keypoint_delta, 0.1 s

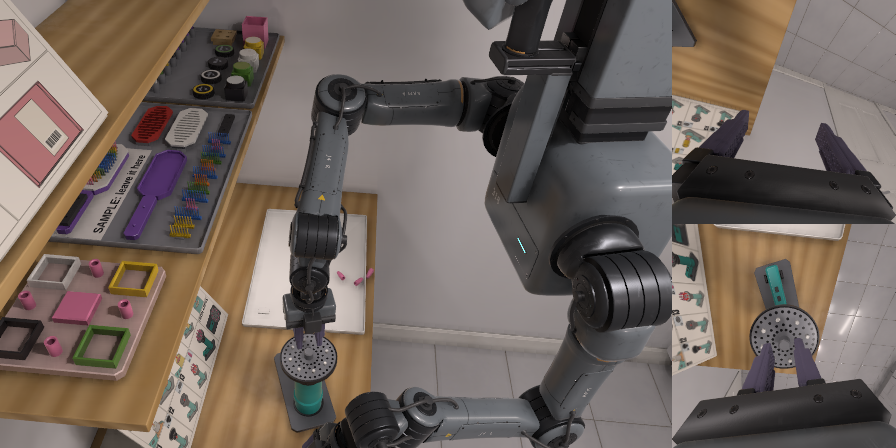R -18 926 670, 0 100 0, 98 0 22, 29. L -10 971 398, -46 88 -12, 13 -6 -99, 94. Base. Camera 1175, 3 67 74, 100 -4 0

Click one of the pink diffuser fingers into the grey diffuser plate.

R494498541503500494498500510 L500500500 B500500500
